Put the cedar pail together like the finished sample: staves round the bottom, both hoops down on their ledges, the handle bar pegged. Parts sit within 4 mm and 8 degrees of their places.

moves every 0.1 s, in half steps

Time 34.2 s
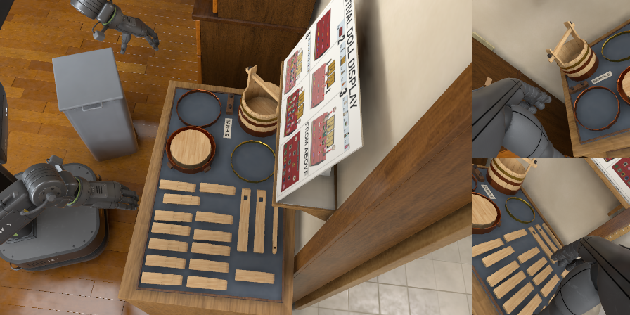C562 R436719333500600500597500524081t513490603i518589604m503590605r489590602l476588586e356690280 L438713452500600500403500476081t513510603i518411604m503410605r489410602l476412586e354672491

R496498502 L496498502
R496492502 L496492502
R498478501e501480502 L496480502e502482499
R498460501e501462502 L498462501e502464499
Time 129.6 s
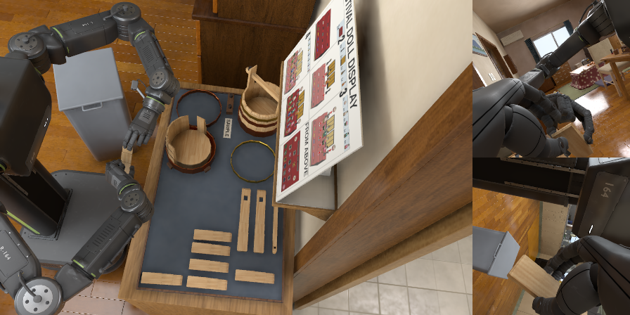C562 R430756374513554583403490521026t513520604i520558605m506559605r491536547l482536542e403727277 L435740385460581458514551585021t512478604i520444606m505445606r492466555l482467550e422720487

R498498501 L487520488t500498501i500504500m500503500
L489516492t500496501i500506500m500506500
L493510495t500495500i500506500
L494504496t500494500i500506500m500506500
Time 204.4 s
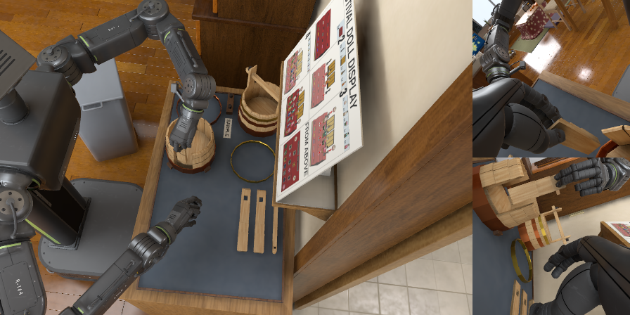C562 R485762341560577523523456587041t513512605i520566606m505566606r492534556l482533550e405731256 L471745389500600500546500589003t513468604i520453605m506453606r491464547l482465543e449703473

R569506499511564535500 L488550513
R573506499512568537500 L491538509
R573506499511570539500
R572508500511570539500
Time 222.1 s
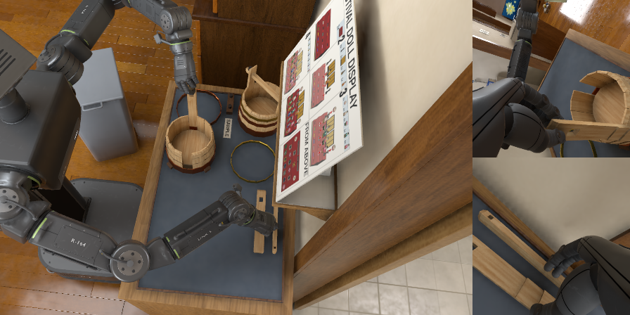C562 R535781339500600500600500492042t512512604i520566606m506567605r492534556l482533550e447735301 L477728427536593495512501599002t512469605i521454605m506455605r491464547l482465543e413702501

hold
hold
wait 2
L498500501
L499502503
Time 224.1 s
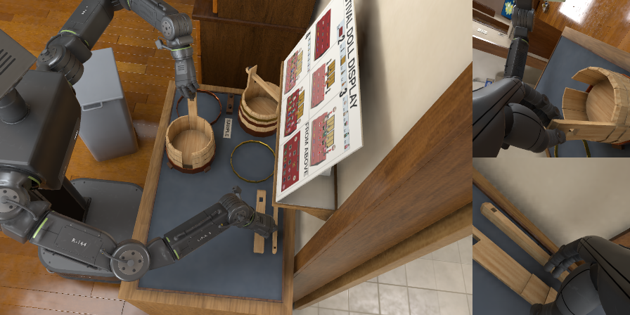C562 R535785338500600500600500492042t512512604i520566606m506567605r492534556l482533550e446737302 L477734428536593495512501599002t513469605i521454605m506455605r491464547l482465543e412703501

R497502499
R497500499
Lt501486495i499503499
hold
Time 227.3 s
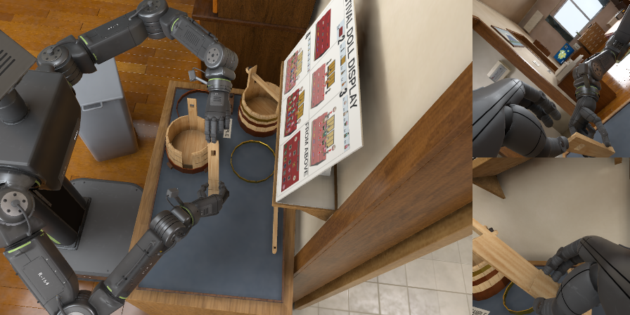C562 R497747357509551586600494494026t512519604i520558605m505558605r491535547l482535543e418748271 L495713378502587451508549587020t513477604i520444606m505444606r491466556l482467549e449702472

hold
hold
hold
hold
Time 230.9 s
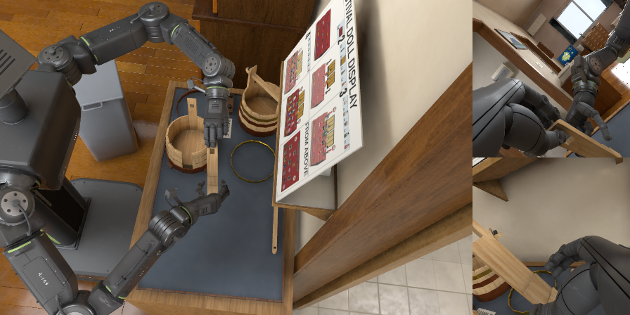C562 R496746358508549587600494494043t512512605i520567605m506567606r492534551l482533546e417748271 L495719377504585447508552585003t513470604i520454605m505455605r492466550l482467545e449707474

Rl501500501
Rr500500504l501500501
Rl500500501 Lr500499499l500499499
R497496495l500500501
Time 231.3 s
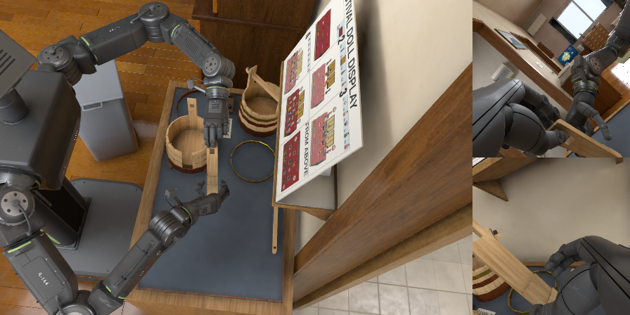C562 R496746358508549587600494494043t512512605i520567605m506567606r492534555l482533548e417748271 L495719377504585447508552585003t513470604i520454605m505455605r492466548l482465543e449707474

R495484471l500500501
R492472444l500500501 L494494501503500501500
R491470419l500500501 L472476512519500502500r500499499
R490476409l500500501e457450445 L447456524539502503500
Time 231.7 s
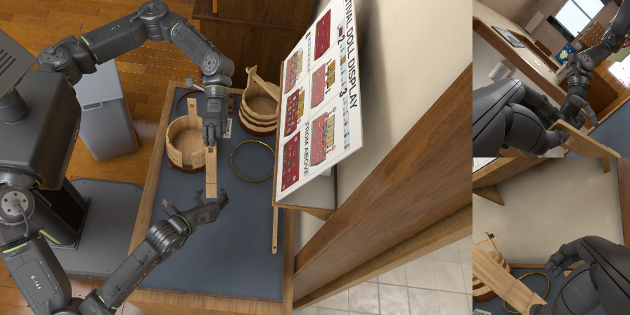C562 R496743349508549587600494494043t512512605i520567605m506567606r492534555l482533549e414745266 L493718378504588452508548588003t513470604i520454605m505455605r492465548l482465543e449706474

R490484404 L428442536555502502500e479400504
R489490407l501500501 L422438541560500504500
R493494432 L424442540560498504500
L432452538555498504500
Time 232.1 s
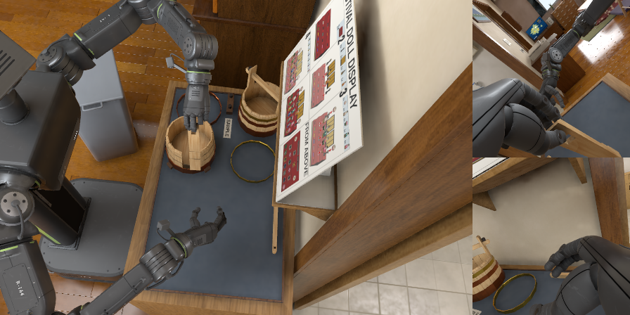C562 R494741335508549587600493494043t512512605i520567605m506567606r492534555l482533550e406737258 L480709385502598483508517598003t513470604i520454605m505455605r492465547l482465543e445690475

L448476530544500503500
L465496524530500503500
L479508515
hold
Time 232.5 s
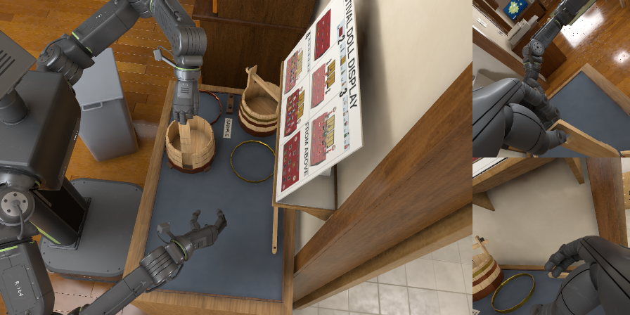C562 R494741334508549587600494494043t512512605i520567605m506567606r492534555l482533550e405737257 L475708389501600499508501600003t513470604i520454605m505455605r492465547l482465543e443683474

L495502503503500501500
hold
L498498501
hold
L497500499499502498500
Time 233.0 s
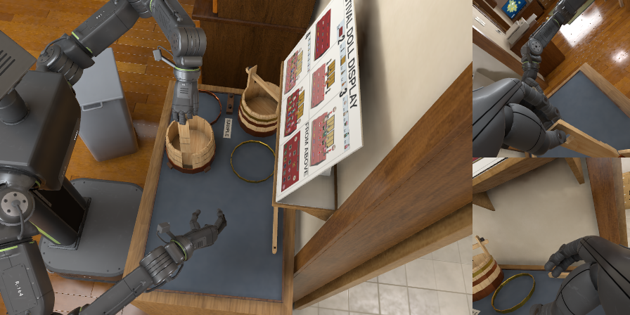C562 R494741334508549587600494494043t512512605i520567605m506567606r492534555l482533550e405737257 L475708389500600500508500600003t513470604i520454605m505455605r492465547l482465543e443683474

L495502494496506497500
L494504492495508498500
hold
hold
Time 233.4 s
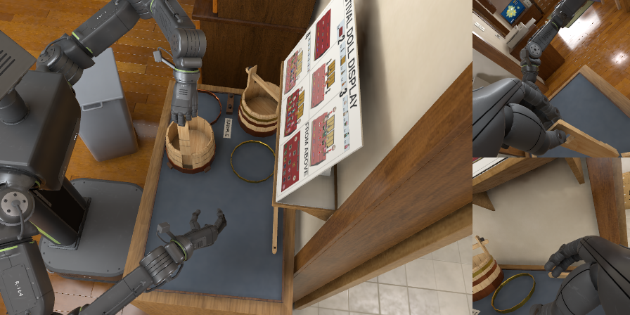C562 R494741334508549587600494494043t512512605i520567605m506567606r492534555l482533550e405737257 L474709388501600498511502599003t513470604i520454605m505455605r492465547l482465543e443684474

hold
hold
L496502502
L496506500
L496510500
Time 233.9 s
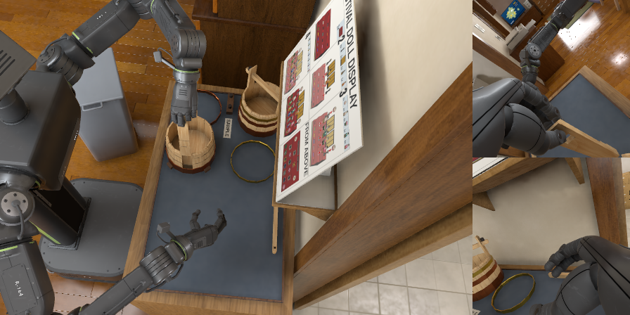C562 R494741334508549587600494494043t512512605i520567605m506567606r492534555l482533550e405737257 L474709388501600498511502599003t513470604i520454605m505455605r492465547l482465543e443684474

L496512502
L498514501e500500500
L498514501
L498514501i498507497r500499499
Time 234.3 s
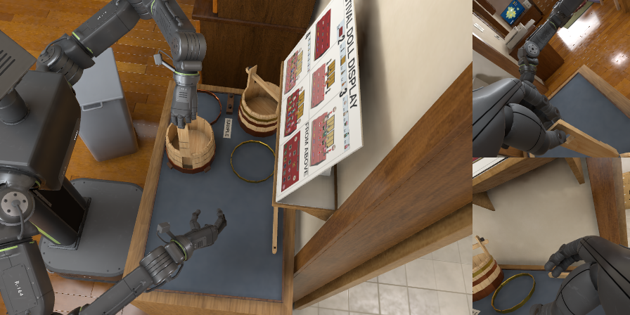C562 R494741334508549587600494494043t512512605i520567605m506567606r492534555l482533550e405737257 L474711388501600498511502599003t513470604i520454605m505455605r492465547l482465543e443685474

L498514501
L498512501
hold
hold
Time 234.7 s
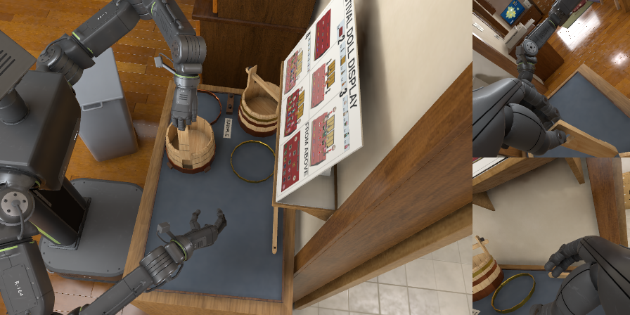C562 R494741334508549587600494494043t512512605i520567605m506567606r492534555l482533550e405737257 L474713388501600498511502599003t513470605i520455605m505455605r492464547l482465543e443686475

hold
hold
L496510502502500499500
L496524502
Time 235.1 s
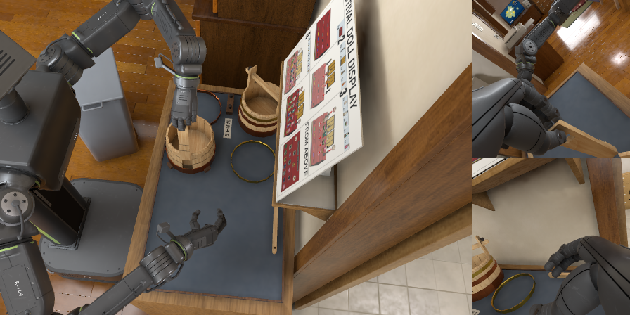C562 R494741334508549587600494494043t512512605i520567605m506567606r492534555l482533550e405737257 L474714388501600498511502599003t513470605i520455605m505455605r492464547l482465543e443686475

L498534501504498498500
L498538501
L498538501503498496500
L496538502
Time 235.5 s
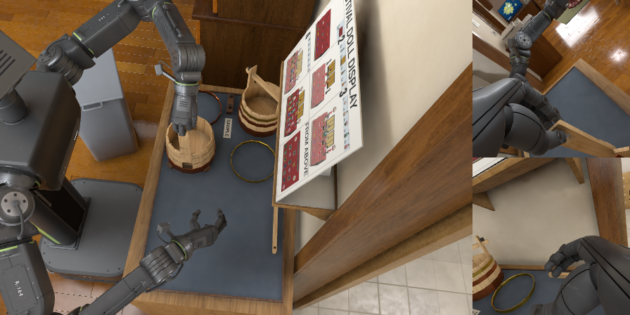C562 R494741334508549587600494494043t512512605i520567605m506567606r492534555l482533550e405737257 L474721388502600500510500599003t513470605i520455605m505455605r492464547l482465543e443688475

L499538503
L497538504e500510504
L499538503
L498536501
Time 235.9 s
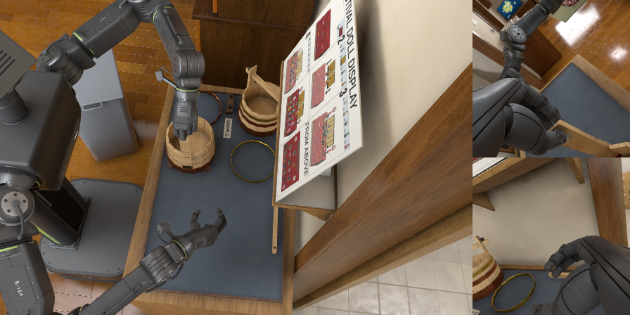C562 R494741334508549587600494494043t512512605i520567605m506567606r492534555l482533550e405737257 L474727388503600500510500599003t513470605i520455605m505455605r492464547l482465543e443690476

L496526502
hold
hold
L498500501
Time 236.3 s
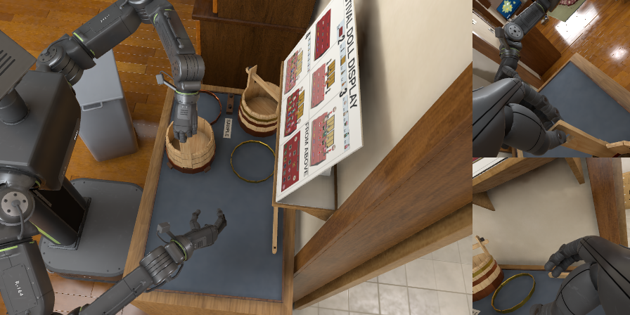C562 R494741334508549587600494494043t512512605i520567605m506567606r492534555l482533550e405737257 L474730388503600500510500599003t513470605i520455605m505455605r492464547l482465543e444691477

hold
hold
L499502503
L498506505
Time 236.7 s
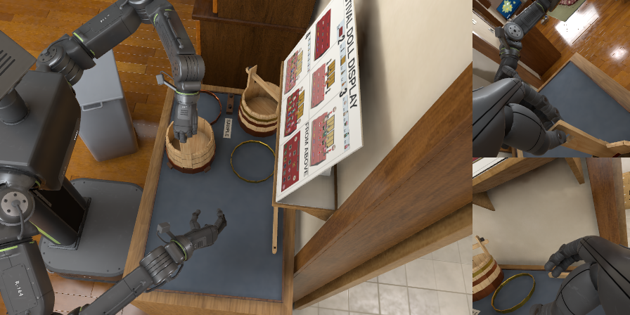C562 R494741334508549587600494494043t512512605i520567605m506567606r492534555l482533550e405737257 L474730388503600500510500599003t513470605i520455605m505455605r492464547l482465543e444691477

hold
hold
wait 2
L498500501
L498504501
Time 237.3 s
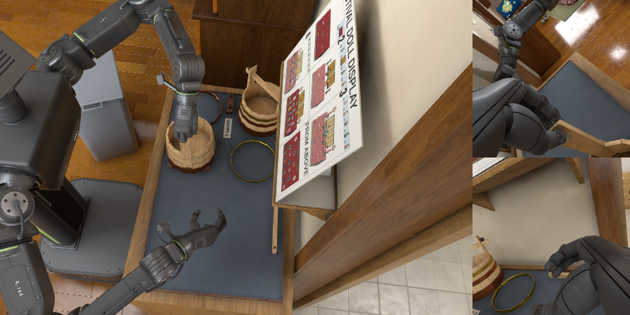C562 R494741334508549587600494494043t512512605i520567605m506567606r492534555l482533550e405737257 L474731389503600500510500599003t513470605i520455605m505455605r492464547l482465543e443692477

L496508502
L496510502
L496512502
L498512501
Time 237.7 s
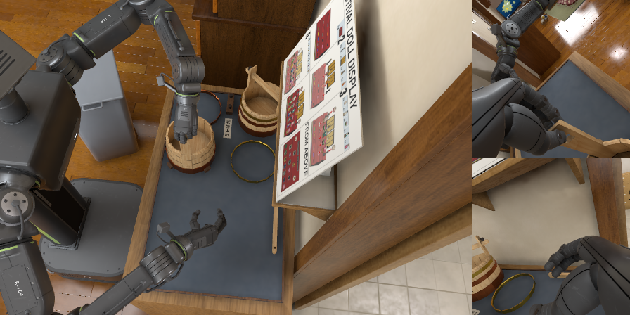C562 R494741334508549587600494494043t512512605i520567605m506567606r492534555l482533550e405737257 L474733389503600500510500599003t513470605i520455605m505455605r492464547l482465543e443692477

L498512501
L498510501i499505498m500505498
L498508501
hold
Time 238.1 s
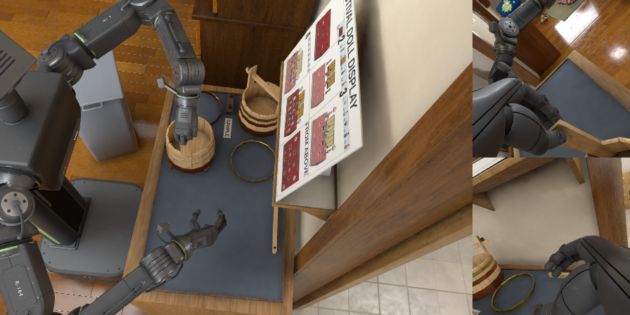C562 R494741334508549587600494494043t512512605i520567605m506567606r492534555l482533550e405737257 L474735389503600500510500599003t513470605i520455605m506455605r492464547l482465543e444693477

hold
hold
hold
L496510502
L497520504
